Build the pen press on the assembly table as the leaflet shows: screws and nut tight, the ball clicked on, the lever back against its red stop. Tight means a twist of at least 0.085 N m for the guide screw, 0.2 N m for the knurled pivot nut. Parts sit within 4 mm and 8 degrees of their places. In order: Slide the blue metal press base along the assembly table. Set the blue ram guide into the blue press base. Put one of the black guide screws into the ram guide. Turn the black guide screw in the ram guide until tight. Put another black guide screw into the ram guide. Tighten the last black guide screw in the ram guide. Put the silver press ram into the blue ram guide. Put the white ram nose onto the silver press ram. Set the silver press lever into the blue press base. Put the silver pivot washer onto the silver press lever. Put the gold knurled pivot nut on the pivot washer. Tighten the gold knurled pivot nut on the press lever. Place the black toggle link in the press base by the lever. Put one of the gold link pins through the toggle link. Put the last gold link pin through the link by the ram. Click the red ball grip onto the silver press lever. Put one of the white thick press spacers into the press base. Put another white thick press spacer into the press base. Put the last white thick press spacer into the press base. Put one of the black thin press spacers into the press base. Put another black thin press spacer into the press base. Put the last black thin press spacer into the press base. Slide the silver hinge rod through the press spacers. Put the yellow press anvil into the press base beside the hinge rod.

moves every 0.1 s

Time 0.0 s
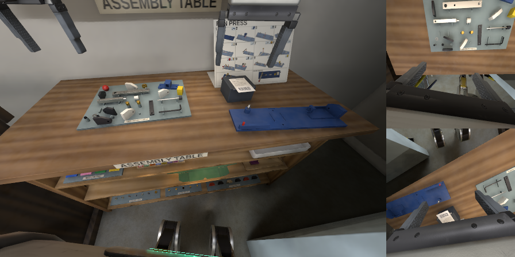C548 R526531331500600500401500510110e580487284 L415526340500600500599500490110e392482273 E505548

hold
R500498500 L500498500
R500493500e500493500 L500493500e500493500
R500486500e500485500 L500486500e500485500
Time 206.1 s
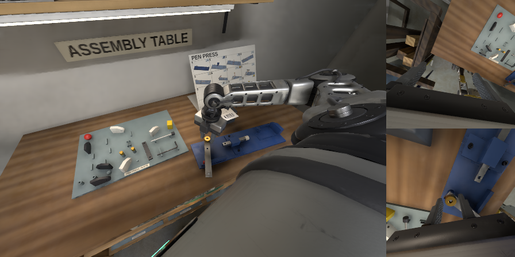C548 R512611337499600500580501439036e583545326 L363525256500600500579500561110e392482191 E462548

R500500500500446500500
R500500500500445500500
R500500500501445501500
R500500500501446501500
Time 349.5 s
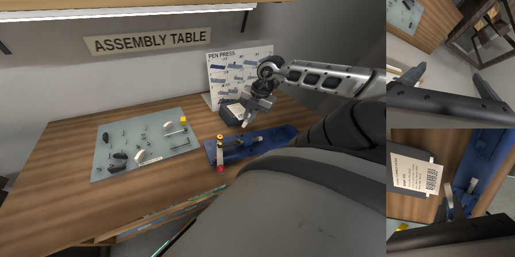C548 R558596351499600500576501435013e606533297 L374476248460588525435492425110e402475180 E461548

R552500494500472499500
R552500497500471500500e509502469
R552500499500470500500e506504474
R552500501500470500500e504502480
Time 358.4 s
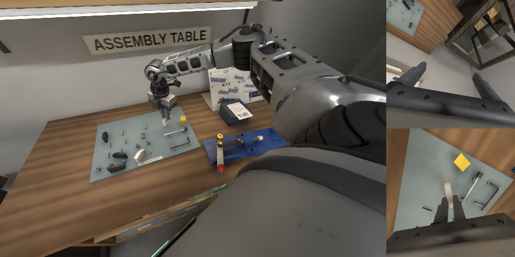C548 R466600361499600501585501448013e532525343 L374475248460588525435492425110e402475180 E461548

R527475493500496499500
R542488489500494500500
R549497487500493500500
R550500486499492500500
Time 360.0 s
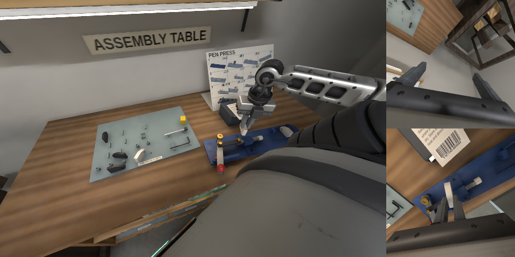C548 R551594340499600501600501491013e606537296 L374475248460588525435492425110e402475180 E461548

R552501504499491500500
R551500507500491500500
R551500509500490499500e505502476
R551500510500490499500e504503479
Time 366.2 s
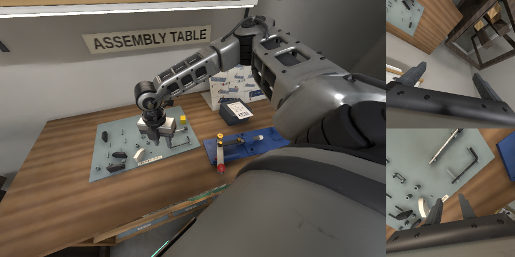C548 R465601323501600501598499481038e532522343 L374475248460588525435492425110e403474181 E461548

R448500490500504501500
R451500491500504501500
R458502492500503501500
R468504494500503501500
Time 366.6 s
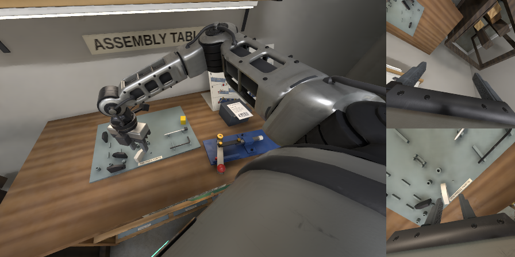C548 R445603319500600500597500475038e512524339 L374475248460588525435492425110e402475180 E461548

R482503497
hold
hold
hold
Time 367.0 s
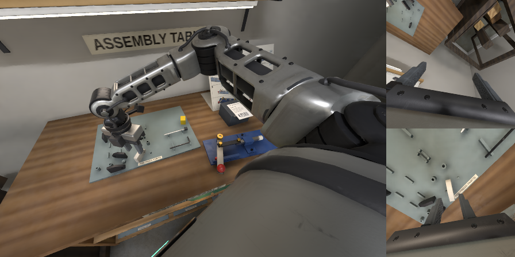C548 R442603319500600500597500474038e508525337 L374475248460588525435492425110e402475180 E461548

hold
hold
R500508501
R500515500500501500500
R501516500
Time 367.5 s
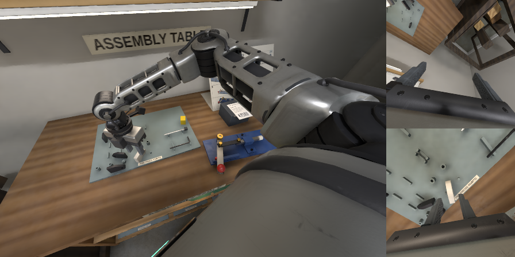C548 R442606319500600500596500474038e507527337 L374475248460588525435492425110e402475180 E461548

R500512500
R500508500
R500504500
hold
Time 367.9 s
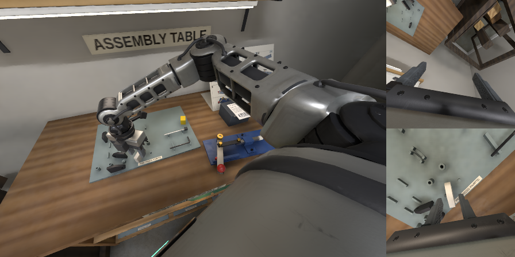C548 R442610319500600500596500474038e507529337 L374475248460588525435492425110e402475180 E461548

hold
R500500500500500500462
hold
hold
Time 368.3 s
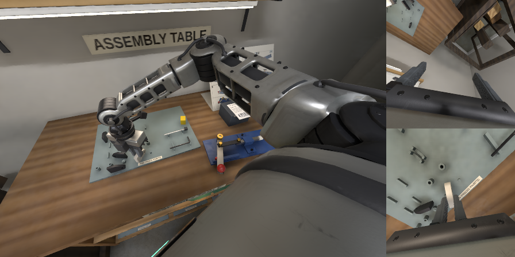C548 R442610319500600500596500474013e507529337 L374475248460588525435492425110e402475180 E461548

hold
R500498500
R500488500
R501476500
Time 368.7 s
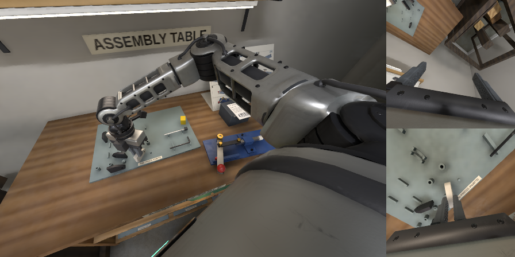C548 R442608319500600500596500474013e507528337 L374475248460588525435492425110e402475180 E461548

R506467501
R514465503500499499500
R531476506500497499500
R547490509499495500500e545488512
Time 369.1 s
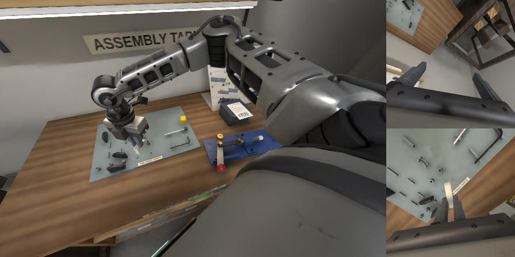C548 R449595320500600501597500476013e516520340 L374475248460588525435492425110e403475180 E461548

R554498510499495500500
R554500510500495499500
R553501510500495499500
R554500510500495500500
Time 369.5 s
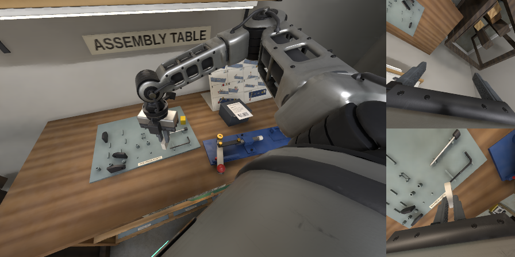C548 R473595324500600500599500483013e540519343 L374475248460588525435492425110e402475180 E461548

R555500510500495500500
R554500510500495499500
R553501510500496499500
R553500511500496499500
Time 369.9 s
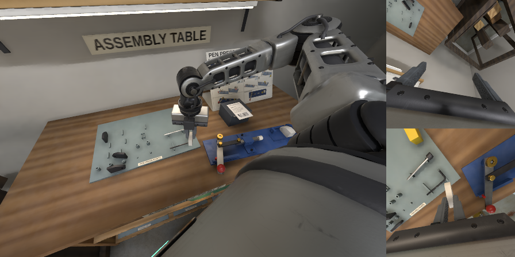C548 R497595329499600500600501490013e567522337 L374475248460588525435492425110e402475180 E461548

R554500511500495499500
R554500510500495499500
R554500510500495500500
R554500511500495500500
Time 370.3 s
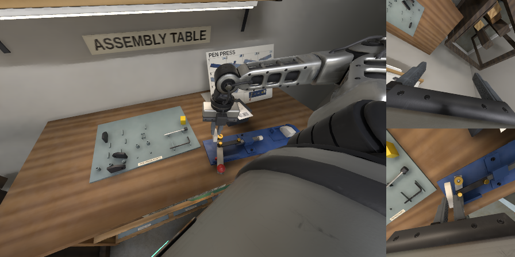C548 R521595333499600500600501498013e592529320 L374475248460588525435492425110e402475180 E461548

R554500510500496499500e538521450
R554500510500496499500
R553501510500495499500
R554501510500495499500
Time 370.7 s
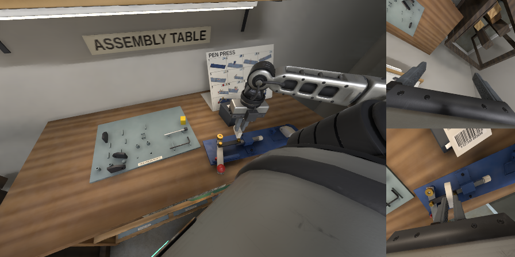C548 R545595337500600500600500505013e606537298 L374475248460588525435492425110e402475180 E461548

R554500511500495500500e513512459
R554500511500495500500e509510465
R554500511500495499500e506506472
R554500510500495499500e503503479
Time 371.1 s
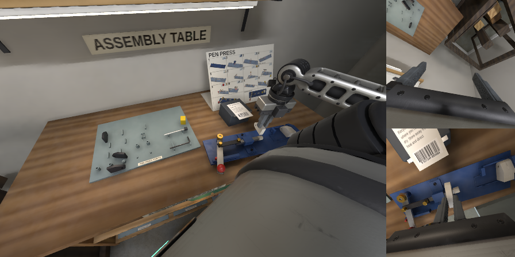C548 R569594342499600500599501512013e610541282 L374475248460588525435492425110e402475180 E461548

R553500510500495499500e503500482
R553500511501495499500e502499487
R552500511501495500500e501499492
R549502510500496500500e500500498
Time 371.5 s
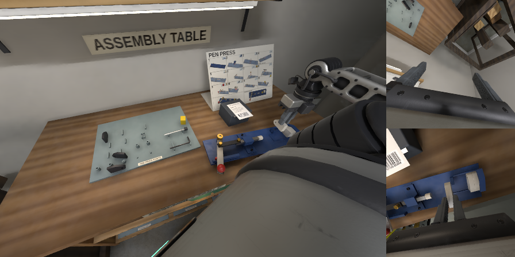C548 R593595346499600500598501520013e611541276 L374475248460588525435492425110e402475180 E461548

R533510506500497499500
R514517503
R504512501
R500504501
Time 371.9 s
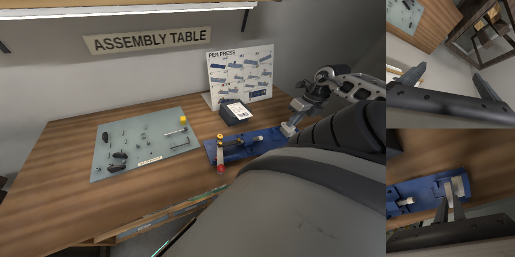C548 R602600347500600500597500522013e611542276 L374475248460588525435492425110e402475180 E461548

hold
hold
R499501501500500501500
R499503502500500502500
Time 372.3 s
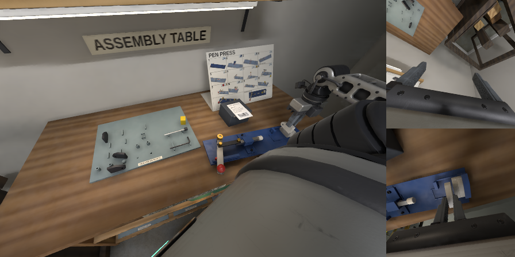C548 R602600348500600500597500522013e611542276 L374475248460588525435492425110e402475180 E461548

R499509502
R500514501
R500515500
R500512500500500500500
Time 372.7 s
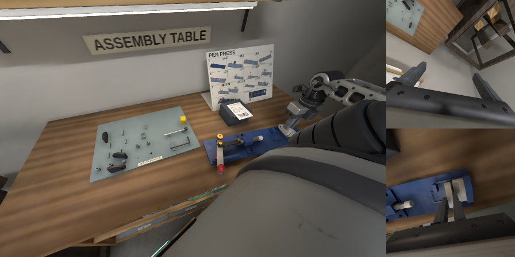C548 R602606348498600500597501522013e610542277 L374475248460588525435492425110e402475180 E461548

R500509500e499505501
R500507500
R502504500
R503501500
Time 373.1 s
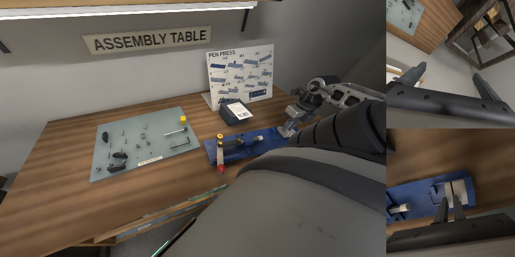C548 R602609348498600500597501522013e610543277 L374475248460588525435492425110e402475180 E461548

hold
hold
hold
R500500500500500500510
R500500500500500500504
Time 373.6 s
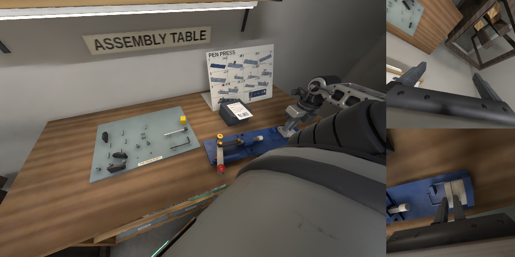C548 R602609348498600500597501522015e610543277 L374475248460588525435492425110e402475180 E461548

hold
hold
hold
hold
R498488500
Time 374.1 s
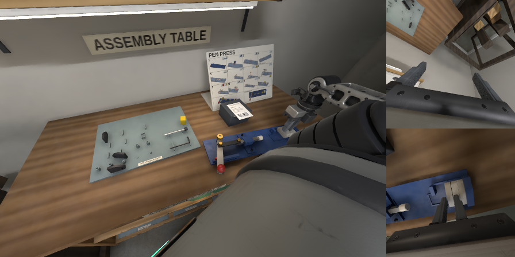C548 R602609348498600500597501522017e610543277 L374475248460588525435492425110e402475180 E461548

R492478498500498500516
R475483494500493500500e501497497
R458494490500489500500e500501499
R450499488500486500500e499502503
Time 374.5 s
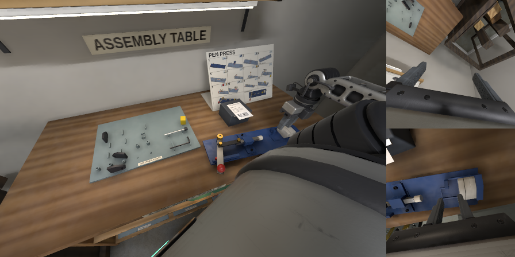C548 R592602346499600500595501532033e611542276 L374475248460588525435492425110e402475180 E461548

R448500487500486500500e499498508
R448500487500486500500e499496512
R448501487499486501500e497499518
R448500488499486501500e496496524
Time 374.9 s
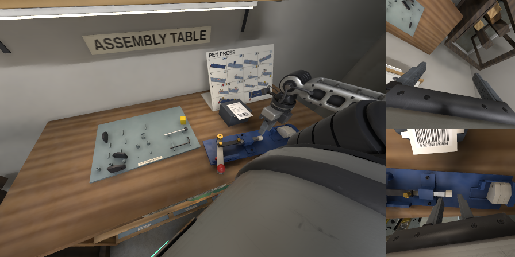C548 R569602340499600500586501551033e610541281 L374475248460588525435492425110e402475180 E461548

R448500488500486500500e494493530
R448500487500486500500e491492535
R448500488500486501500e487493539
R448500488500486501500e482487545
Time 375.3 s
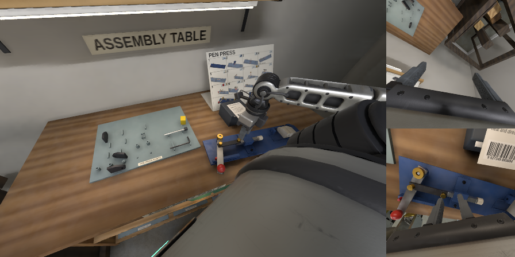C548 R546602335499600499573501569033e606538297 L374475248460588525435492425110e402475180 E461548

R449500488500486501500e475480550
R448500487500486500500
R447500487500487501500
R448500487499487501500
